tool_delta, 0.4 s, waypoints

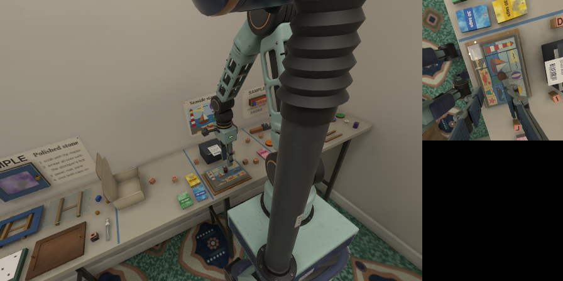R 11 579 662, 0 100 1, -43 -1 90, 38. Base. Camera 1519, -6 58 81, 99 11 0

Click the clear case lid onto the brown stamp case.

R500494493501500500500 B500500500
